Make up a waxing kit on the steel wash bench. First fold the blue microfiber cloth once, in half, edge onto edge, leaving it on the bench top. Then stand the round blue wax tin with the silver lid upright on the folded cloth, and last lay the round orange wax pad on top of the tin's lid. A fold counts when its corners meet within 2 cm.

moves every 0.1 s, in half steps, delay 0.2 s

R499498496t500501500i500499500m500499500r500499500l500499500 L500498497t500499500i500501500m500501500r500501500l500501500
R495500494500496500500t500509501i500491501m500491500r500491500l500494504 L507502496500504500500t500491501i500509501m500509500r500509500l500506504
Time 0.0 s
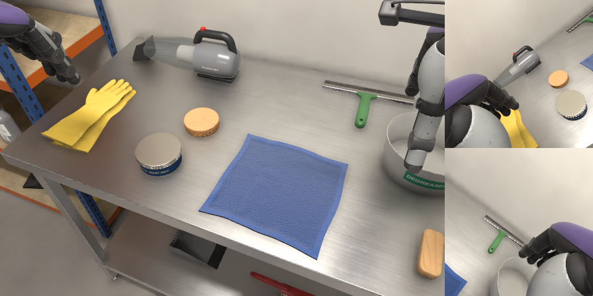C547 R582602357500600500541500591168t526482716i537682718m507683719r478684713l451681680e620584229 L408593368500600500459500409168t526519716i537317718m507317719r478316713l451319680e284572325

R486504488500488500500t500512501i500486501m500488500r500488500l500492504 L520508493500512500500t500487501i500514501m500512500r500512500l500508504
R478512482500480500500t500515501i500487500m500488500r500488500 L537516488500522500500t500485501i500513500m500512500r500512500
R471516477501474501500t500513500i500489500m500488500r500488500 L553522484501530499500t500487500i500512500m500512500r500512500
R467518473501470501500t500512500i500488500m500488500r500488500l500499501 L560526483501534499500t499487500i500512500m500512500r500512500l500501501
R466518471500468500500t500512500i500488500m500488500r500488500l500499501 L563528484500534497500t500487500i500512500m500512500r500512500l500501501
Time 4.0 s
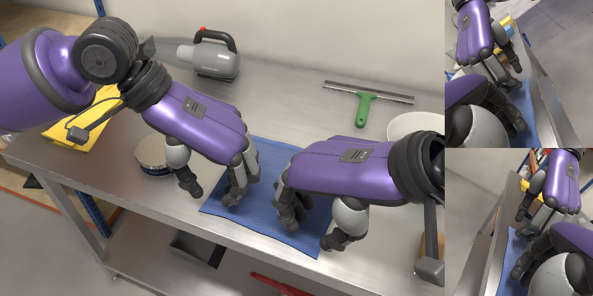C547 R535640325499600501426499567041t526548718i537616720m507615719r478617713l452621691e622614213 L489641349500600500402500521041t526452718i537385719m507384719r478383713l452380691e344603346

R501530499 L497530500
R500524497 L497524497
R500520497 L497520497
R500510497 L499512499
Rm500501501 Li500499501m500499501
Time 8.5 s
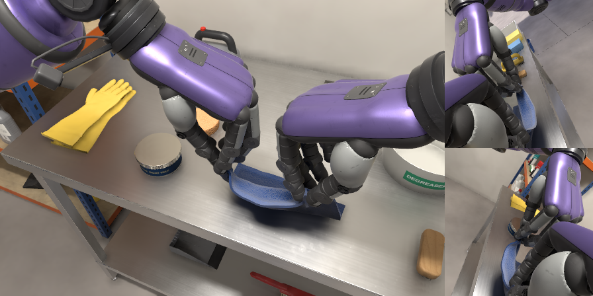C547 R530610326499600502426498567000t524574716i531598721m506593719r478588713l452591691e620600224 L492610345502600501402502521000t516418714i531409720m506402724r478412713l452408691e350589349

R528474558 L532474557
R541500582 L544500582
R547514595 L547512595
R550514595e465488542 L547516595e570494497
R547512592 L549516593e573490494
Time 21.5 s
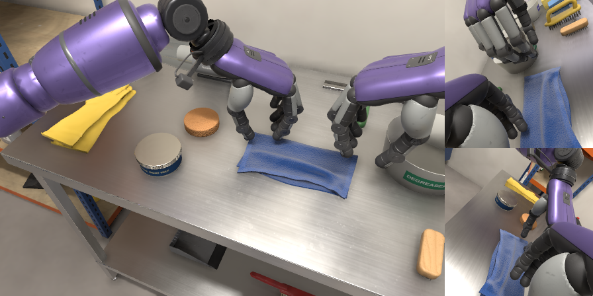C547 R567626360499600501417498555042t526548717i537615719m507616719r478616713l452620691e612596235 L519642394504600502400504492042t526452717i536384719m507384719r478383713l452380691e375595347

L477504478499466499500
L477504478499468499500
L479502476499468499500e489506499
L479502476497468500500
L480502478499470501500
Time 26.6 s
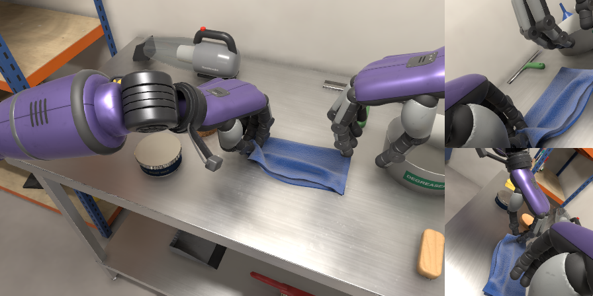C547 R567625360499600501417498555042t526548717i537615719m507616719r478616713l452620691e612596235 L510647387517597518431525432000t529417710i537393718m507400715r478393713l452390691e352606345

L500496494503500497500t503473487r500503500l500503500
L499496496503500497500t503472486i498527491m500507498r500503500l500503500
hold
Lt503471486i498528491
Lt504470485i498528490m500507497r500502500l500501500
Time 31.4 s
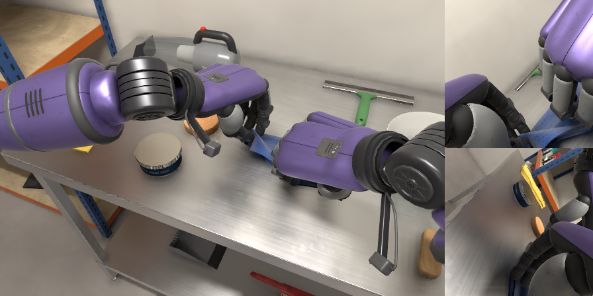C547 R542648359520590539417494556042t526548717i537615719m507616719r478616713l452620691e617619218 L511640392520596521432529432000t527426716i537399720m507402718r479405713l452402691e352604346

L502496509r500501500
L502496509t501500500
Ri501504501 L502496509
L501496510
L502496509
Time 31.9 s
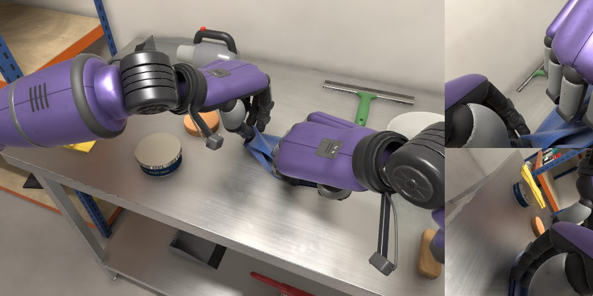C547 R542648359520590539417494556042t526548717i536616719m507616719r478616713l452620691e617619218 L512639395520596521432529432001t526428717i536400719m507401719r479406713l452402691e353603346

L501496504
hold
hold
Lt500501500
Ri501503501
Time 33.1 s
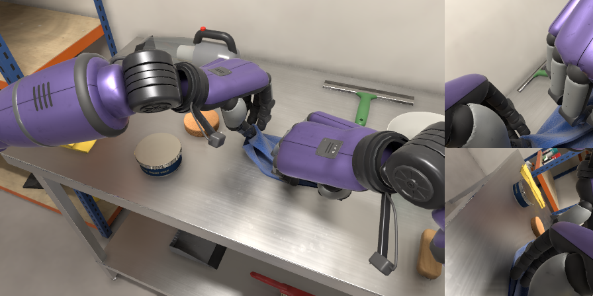C547 R542648359520590539417494556042t526548717i537616720m507616719r478616713l452620691e617619218 L513640396520596521432529432000t526428717i537401719m507402719r479406713l452402691e354604346

Ri500503501 L493512480
L488506481t501494498
L487504479e497502500
L487506479
L487504482
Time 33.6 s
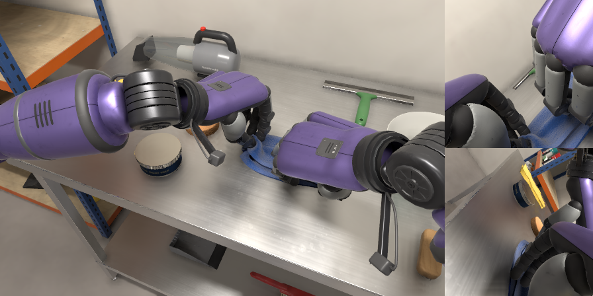C547 R542648359520590539417494556042t526548717i537616720m507616719r478616713l452620691e617619218 L512645392521595522433530432000t526427717i537401720m507403719r479406713l452402691e353608345

L487504482
Ri501503500 L487502485
L491502487
hold
hold
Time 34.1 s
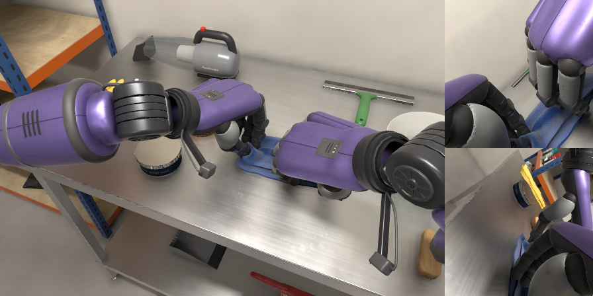C547 R542648359520590539417494556042t526548717i537616720m507616719r478616713l452620691e617619218 L509646387521595522433530432000t526427717i537401720m507403719r479406713l452402691e349609345

hold
L497488500
L496476501
L494472500
Ri501502501 L492478494
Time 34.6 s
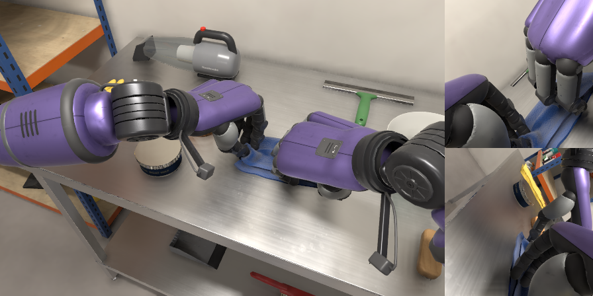C547 R542648359520590539417494556042t526548717i537616719m507616719r478616713l452620691e617619218 L508646387520596521432529432000t526427717i537401720m507403719r479406713l452402691e348608345

Rt500500501 L491490490
L491498487
Ri500502501 L493502490
hold
hold
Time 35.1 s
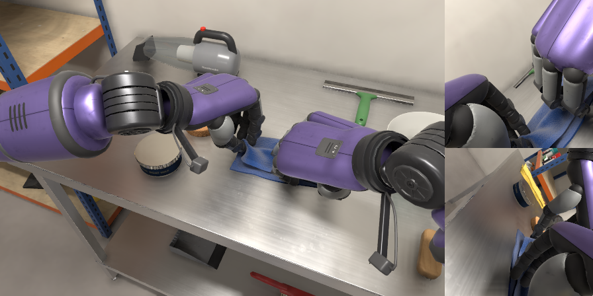C547 R542648359520590539417494556042t526548718i537616719m507616719r478616713l452620691e617619218 L506642385521596521433530432000t526427717i537401720m507403719r479406713l452402691e347607345

Rt501500499
Ri500502501 L500498497499500501500
L501498501494500505500
L503496503489500512500
Ri501502500 L505494506483500518500e555462513
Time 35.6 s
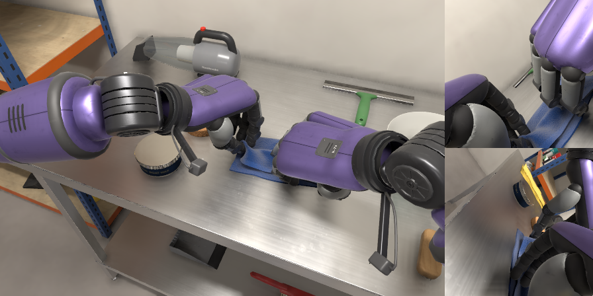C547 R541648359520590539417494556041t527548717i537616720m507616719r478616713l452620691e617619218 L506642385520596521432529432000t526427717i537401720m507403719r479406713l452402691e347607345

L505494506479500522500
L505492509478500523500
L505492506479500522500
L505494503486498515500
Rt499500501 L503496500492498510500
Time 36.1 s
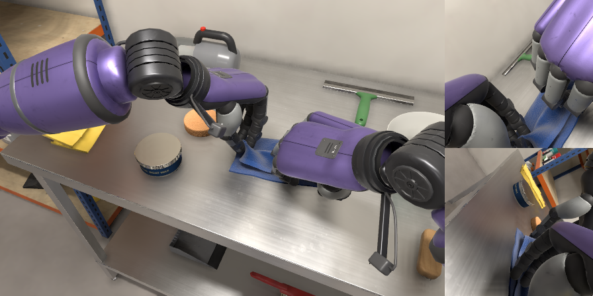C547 R542648359520590539417494556042t527548717i537616719m507616719r478616713l452620691e617619218 L506642386503600503429505430000t526427717i537401720m507403719r479406713l452402691e359596348

L500496500
L497498500503500500500
Rt500499500 L499500499
hold
hold
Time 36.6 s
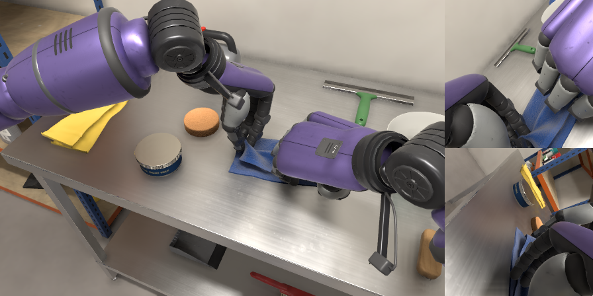C547 R542648359520590539417494556041t526549718i537616719m507616719r478616713l452620691e617619218 L506641386494600495429492430000t526427717i537401720m507403719r479406713l452402691e367592348

hold
R496486490t501499500 L501504501
R492468483 L505512503
R493464480496508504500 L507514505497500503500
R494472478491518508500t500501500i500499500 L510508508494500505500
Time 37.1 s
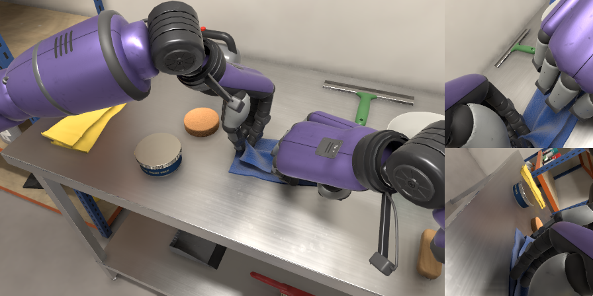C547 R541645357520590539417494556043t526547718i537617720m507616719r478616713l452620691e618618218 L507643387494600495429493430000t526427717i537401720m507403719r479406713l452402691e367593348

R494482478489526512500 L512504511494500505500
R496488477488528516500 L512504511495500507500
R494490473488528516500 L511504509497498505500
R494488473488528514500 L511502506498498504500
R493488474488528514500 L505500503499500501500
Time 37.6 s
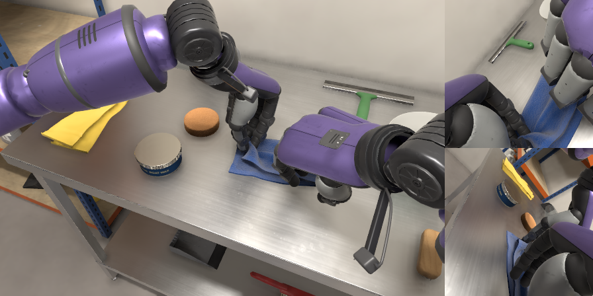C547 R540641352516595528432491572042t526548718i537616720m507616719r478616713l452620691e618618218 L509645389489599489430484431000t526427717i537401720m507403719r479406713l452402691e374592348

R494488476486526515500
R494490473486526515500
R494490473486526515500 L499498496
R496490474488526514500
R496492477489524512500
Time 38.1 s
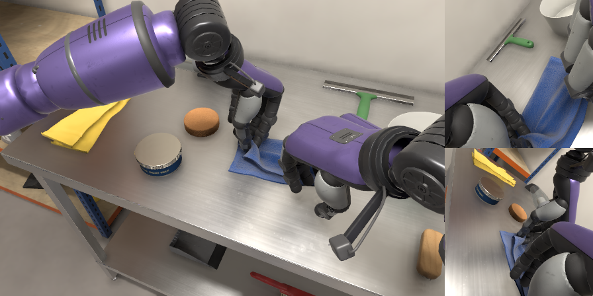C547 R538639344507599513455491589042t526548718i537616720m507616719r478616713l452620691e617619218 L510646390487598487430482431000t526427717i537401720m507403719r479406713l452402691e378591347

R497494481491518508500
R496494487494512505500
R496494493
R497498497497500500500
R499498499
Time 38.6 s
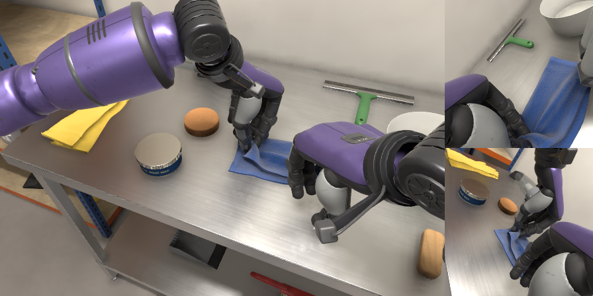C547 R537638339498600506473494596042t526548718i537616720m507616719r478616713l452620691e617620218 L510646390487598488430482430000t526427717i537401720m507403719r479406713l452402691e378591347

hold
Ri500501500
Rt526511499i501522502m500509503r500502501
Rt568541485i503564495m499549508r499523505l497508500
Rt584573459i507607470m499605493r495574499l491527498
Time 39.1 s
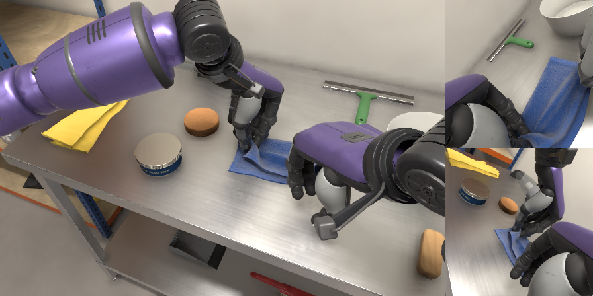C547 R537637338499600505472495596042t528549718i537618720m507616720r478617713l452620691e616620218 L510646390487598488430482430000t526427717i537401720m507403719r479406713l452402691e378591347

Rt557594434i508599454m501621466r494600481l483564482
Rt500593428i505560460m502592452r493602453l482576465
Rt480558453i502523479r496560460l489558464
Rt488518486i501507492m500507494r499518485l499516488
Rt500496505i501495505m500479518r501495505l501503498
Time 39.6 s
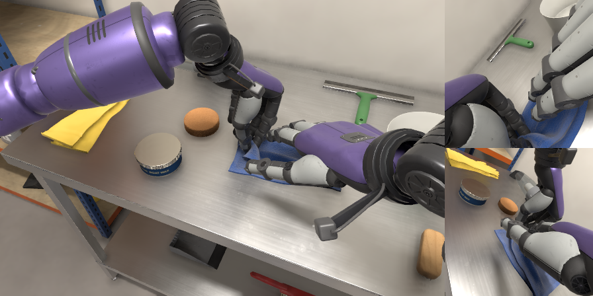C547 R537637339498600505473494596053t607677632i546747674m508765682r469748677l431705659e617620218 L510646390487598488430482430000t526427717i537401720m507403719r479406713l452402691e378591347

Rt496484519i503480519m500403541r502458528l502484513
Rt479475527i503457533m501330495r508367523l510424525
Rt461469525i503454530m502343418r512329453l525367485
Rt461475517m501418400r510381395l525385428
Rt477488503i500486507m501484442l526451422
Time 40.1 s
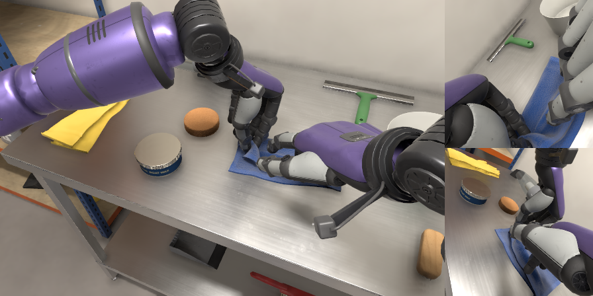C547 R537638338499600504472496596000t590656658i550715701m508611704r476642709l437649684e616620219 L510646390487598488430482430000t526427717i537401720m507403719r479406713l452402691e378591347

Rt491496501l508495458
Rt498498499m500501490r500502492l499501486
R496500498m500502492l499501494
R482508498503506500500t500498499l500501496
R462516499503514500500l501501498
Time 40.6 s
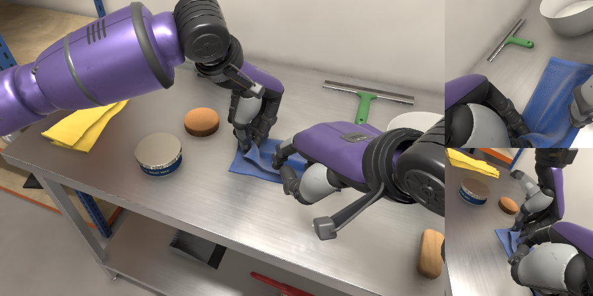C547 R537638339499600505472495596000t558638666i550692712m510569615r483566603l462564598e616620219 L510646390487598488430482430000t526427717i537401720m507403719r479406713l452402691e378591347

R448526499503518500500t499500499
R442528501504520499500t499500500
R438530499504520499500e461526532
R439528501504518499500
R445524504503514500500
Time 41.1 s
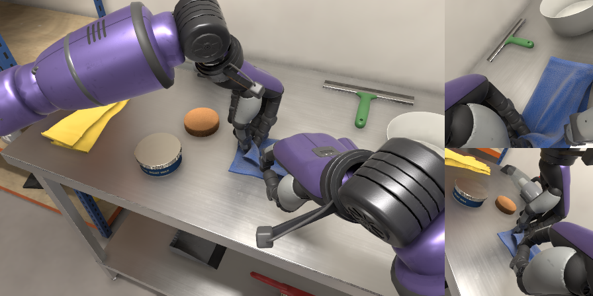C547 R526644339499600508488492599000t557637665i550692712m510571612r483566602l462566595e611625222 L510646390487598488430482431000t526427717i537401720m507403719r479406713l452402691e378591347

R451522509501510499500
R460516515501506499500
R465512518
R475510514
R484514509 L499496499
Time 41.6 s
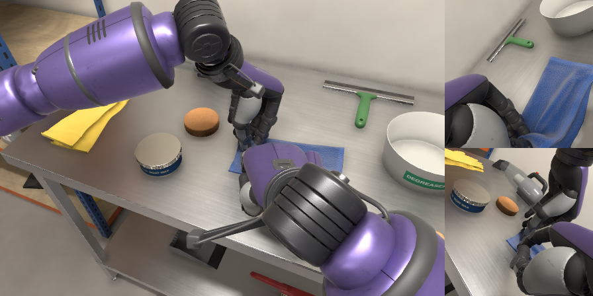C547 R513650342500599511499489599000t557637665i550692712m510571612r483566602l462566595e601630230 L510646390487598488430482430000t526427717i537401720m507403719r479406713l452402691e378591348

R491516502 L499488501497500505500
R497516500 L497480503492500510500
R500510497 L497476500490500509500e551470494
L493482495492500510500e544480492
L488486495e526492496
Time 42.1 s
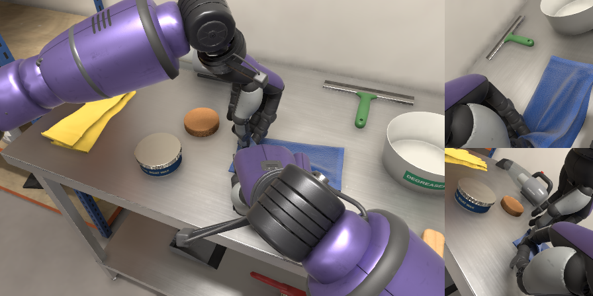C547 R510654345500599511499489599000t557637665i550693712m510571612r483566602l462566595e598632232 L510643390482597482431475432000t526427717i537401720m507403719r479406713l452402691e383586347

L486494491
L490498492500500500500
R499498499i500498501 L496498496
hold
hold
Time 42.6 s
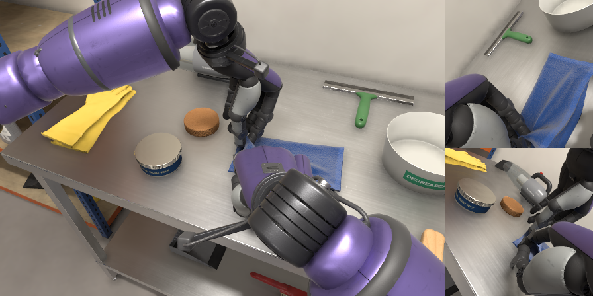C547 R510654345500599511499489599000t557637665i550693712m510570612r483566602l462566595e598633231 L507641389480596481432473432000t526427717i537401720m507403719r479406713l452402691e382585347

hold
Ri500498500 Lt501497499i500503499m500499500r499498500l500499500
R499502499 L500496500t500507500i500496499m500493500r499491500l499491501
L501496501t500519501i500488500m500486501r500487499l501487500
L501494504t500522501i500486500m500485501r501486499l501487500
L501484507t500515501i500490501r500488500l500488500
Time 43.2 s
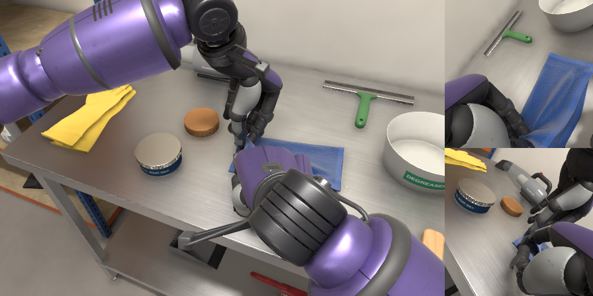C547 R510654345500599511499489599000t557637665i550692712m510571612r483566602l462566595e598633231 L507641389480596481432472432002t526429716i537401719m507401718r478402713l452399691e383585347

L501472510
Ri500498501 L501466507503504497500
L500470506504510496500
L497470508506520492500
L497468511506526489500
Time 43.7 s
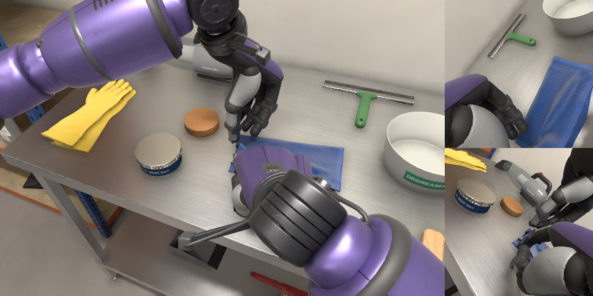C547 R510654345500599512499488599000t557637665i551692712m510571612r483566602l462566595e598633231 L508637392480596481431473433038t526450718i537386720m507386720r478385713l452382691e384582347

L495466512506530489500
L495466510506530489500
L497474508505522490500
L497482505503514495500
Ri500499501 L499490501500506497500
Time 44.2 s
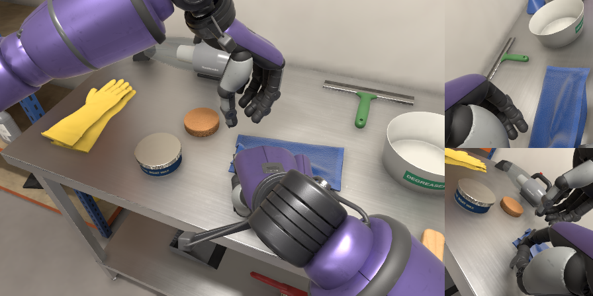C547 R510654345500599512499488599000t557637665i551692712m510571612r483566602l462566595e598633231 L508628396485598492415483451038t526450718i537386720m507386720r478385713l452382691e378582348

hold
hold
hold
L496504496504506499500
L495512491511514498500
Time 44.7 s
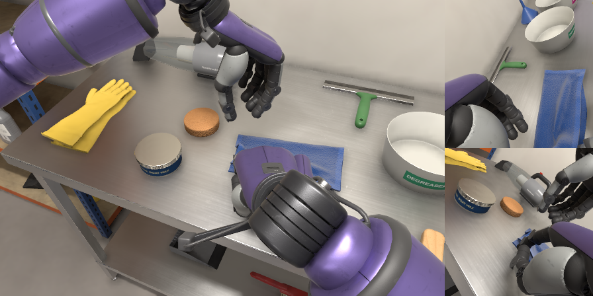C547 R510654345500599512499488599000t557637665i550692713m510571612r483566602l462566595e598633231 L508626397487599494411486457038t526450718i537386720m507386720r478385713l452382691e377582349

L492518488516522497500e486522499
L491522490519528497500e480526499
L491524490519530497500e479532497
Ri499498500 L489528488519530497500e479534497
L488526489519530497500
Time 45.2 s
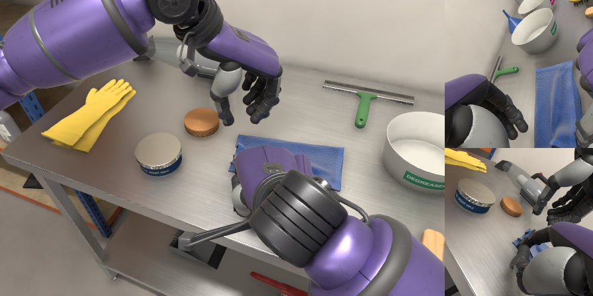C547 R510654345500599512499488599000t557637665i551692713m510570612r483566602l462566595e598633231 L506631396490599510404493472038t526450718i537386720m507386720r478385713l452382691e370586349

L488526489517530495500
L491526490516528497500
L489526491514524498500
L492522494509518498500
L495518497504510499500
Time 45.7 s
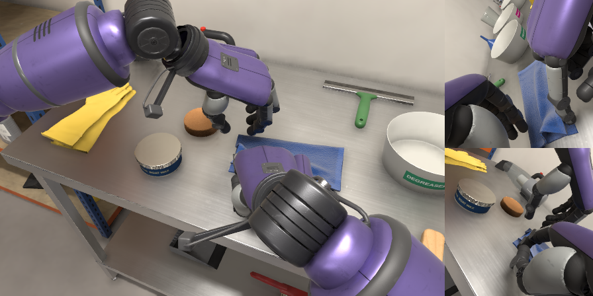C547 R510654345500599512498488599000t557637665i550692712m510570612r483566602l462566595e598633231 L504638395499595531400499499038t526450718i537386720m507386720r478385713l452382691e358593348

Ri500499501 L497520497
L499524499
L499526499
L499524499
L501516501
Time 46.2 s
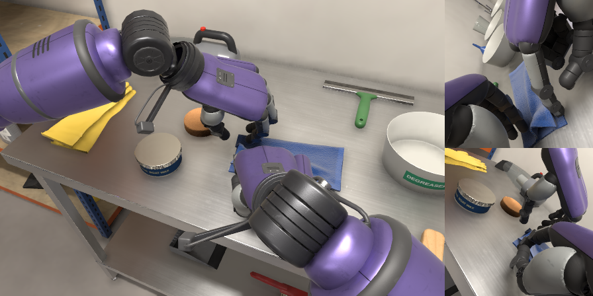C547 R510654345500599512498488599000t557637665i550692712m510570612r483566602l462566595e598633231 L504645395502594535400500506038t526450718i537386720m507386720r478385713l452382691e354598348

Ri501498501 L503504506
L501504510
R499502499 L502502511i500498500
L504502513
L504502513i500497500
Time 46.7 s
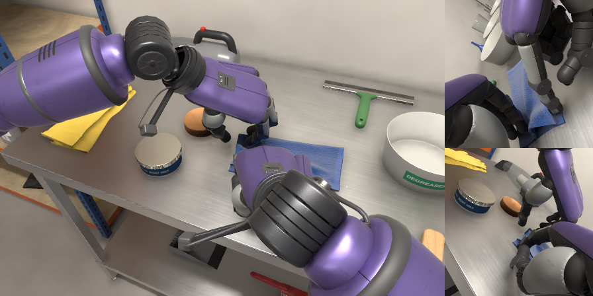C547 R510654345500599512499488599000t557637665i551693713m510571612r483566602l462566595e598633231 L505647397502594534400500506037t526450718i537388719m507386720r478385713l452382691e355600347

L504502513
Ri499499500 L502502511501500501500i500497501
hold
Ri499500499 L499502501i500497501
hold
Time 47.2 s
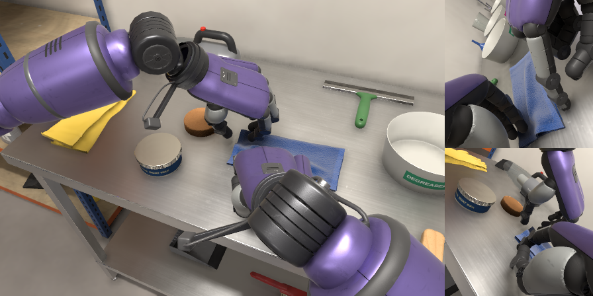C547 R510654345500599511499489599000t557637665i551691713m510571612r483566602l462566595e598633231 L506647400502594534400500507038t526450718i536386719m507386720r478385713l452382691e357600347

hold
R500480497503500500500
R500464497506500500500 Li501498501
R505468512507500499500i500501500
R510488529506500500500
R514504536503500500500
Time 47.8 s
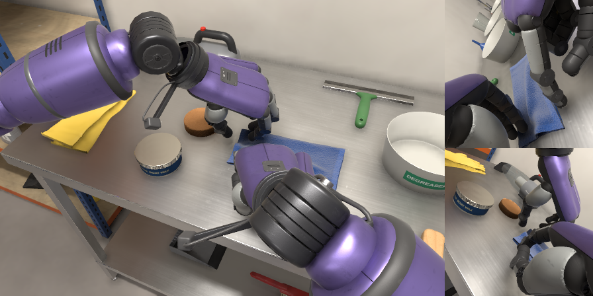C547 R510651345500599513499487599000t557637665i550691712m510571612r483566602l462566595e598632231 L506647401502594534400500506039t526450718i537386719m507386720r478385713l452382691e357599347

R514510533504500502500e501500499
R507514520 Li500498500
R502520509
R499524501
R499522499
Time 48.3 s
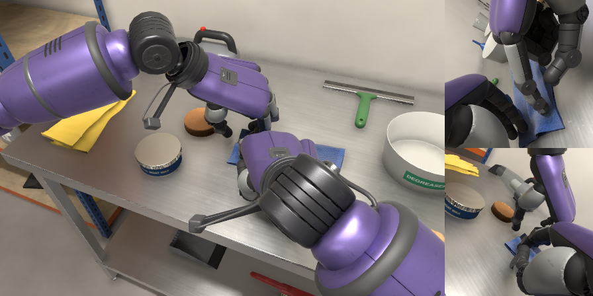C547 R513651353500599516498484599000t557637665i550693712m510570612r483566602l462566595e599631232 L506647401502594534400500506039t526450718i537386720m507386720r478385713l452382691e357600347

R500512497
R499506496501500499500 L499502499
Ri500499501 L500502503i500499500
R499502499 L501502507
Ri501498501 L502502511
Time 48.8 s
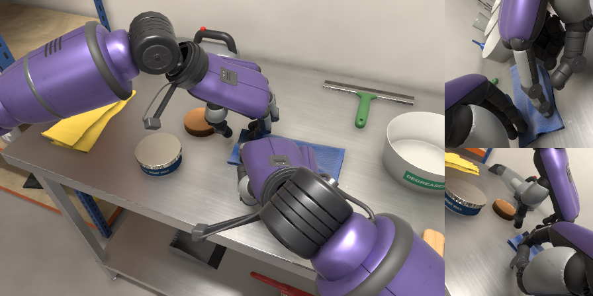C547 R513655353500598518498482598000t557637665i550694712m510570612r483566602l462566595e599634230 L506647401502594534400500506039t526450718i537386719m507386720r478385713l452382691e357600347

Ri501497501 L502502511
L502502511
L504502510i500498501e526502499
Ri500495502 L502502511e524498500
L502502511
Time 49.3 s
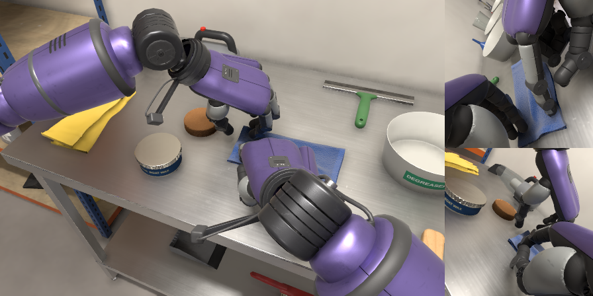C547 R513655353500598518499482598000t557637665i551694712m510570612r483566602l462566595e599634230 L506647403502594534400500507038t526450718i537386719m507386720r478385713l452382691e359599347

Li500498501
Ri500495502
hold
Li500497501
R500498497 L499498501t500504500i500493501m500496500r500496500l500496500
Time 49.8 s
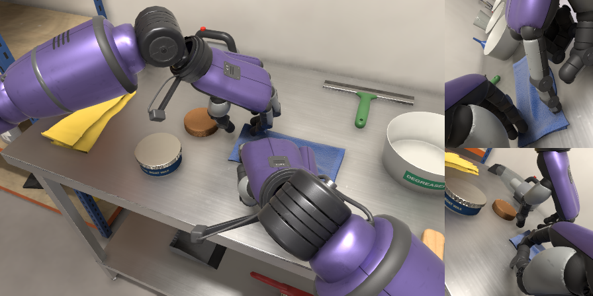C547 R513655353500598519499481598000t557637665i551693712m510570612r483566602l462566595e599634230 L507647405502594534400500507038t526450718i537387719m507386720r478385713l452382691e360598348

R500478494 L499478501t500512500i500483501m500488500r500488500l500488500
R503454489 L500452500t500520500i500472500m500481500r500482500l500480500
R508426479i499500499 L496422496t500524500i500468498m500476500r500476500l501482499
R515412465496500498500i500503499 L485410489500500500500t500525500i500477499m500475500r500478500l500476499
R525416450493500498500e525452507 L459430481493506501500t500525500i500482500m500475500r500475500l500475497
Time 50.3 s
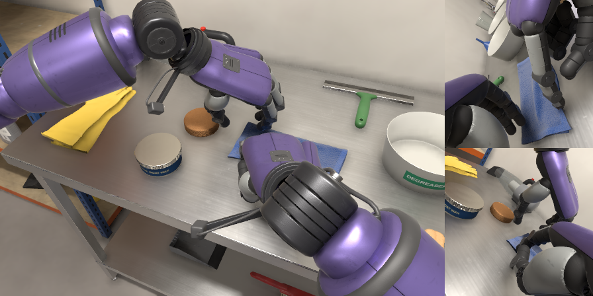C547 R514649352500598518499482598000t557637665i551689714m510570612r483566602l462566595e599632231 L507641406502594534400500506074t526466718i537363720m507369720r478369713l452364692e361596348

R534428440489500499500i500502499 L431460474484510503500t500526500i500483501m500476500r500475500l499476495
R539434433489500499500 L412486468480512505500t500522499i500483500m500479499r500478500l500483494
R542436430489500499500 L404494465478514506500r500486500e458504498
R542436427486500499500 L399498462477514507500t500505500l500496498
R544436429486500499500 L399498462475514509500m500499500
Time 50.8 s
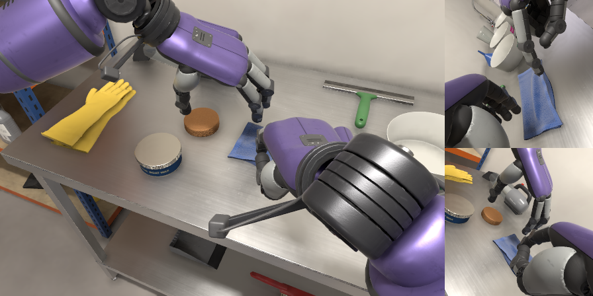C547 R522629337500599514499486599000t557637665i550692712m510570612r483566602l462566595e607621230 L492628399504597525401500515151t526506718i537330720m507330719r478329713l451328685e351591349

R544436429485498498500e533448486 L399502462475512509500
R544438429485498498500e547422477 L401502465475512509500
R541436431487500498500e556402466 L407508465478512509500
R539440436487500498500e550410466 L418516469481510509500
R531454448489500499500e531440475 L442528477485504508500
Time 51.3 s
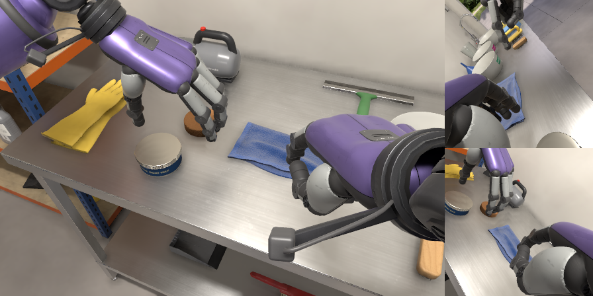C547 R534613317500600506498494600000t557637665i550692712m510570612r483566602l462566595e619608222 L465628388503600508404501529156t526509718i537328719m507327719r478326713l452328685e332593346

R520468466490500501500e519458483 L467532487
R509484484e507474493 L486520494495500507500
R502492493
hold
hold
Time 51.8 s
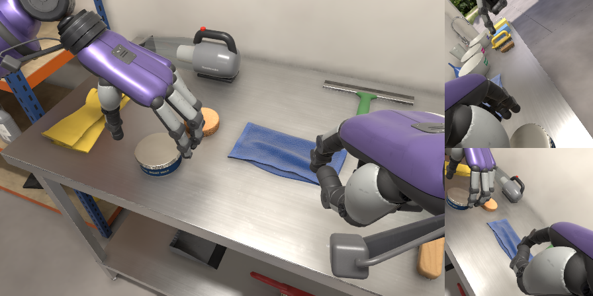C547 R540604307500600501498499600000t557637665i550692712m510570612r483566602l462566595e628592214 L454634383501600501405501532156t526509718i537328719m507327719r478326713l452328685e323596343

R499498499
Rt500489514i498499501m500498507r500499502
Rt495452542i494496504m500500539r500491518l501497506
Rt484405553i489489506m499544590r497515578l502495545
Rt473370534i489489506m498601593r491581606l496533586
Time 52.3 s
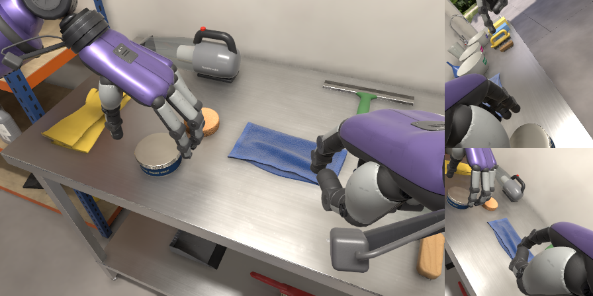C547 R540604307500600500498500600000t557630675i549692713m510568618r483565604l462565596e628591215 L454634383499600500405499532156t526509718i537328719m507327719r478326713l452328685e324595343

Rt477407511i494495502m498595556r495611580l488603577
Rt485443493i498500500m499555512r498585526l487607535
Rm499526500r503535500l495573494
Rt498489497r501521497l500523492
Rl501510495
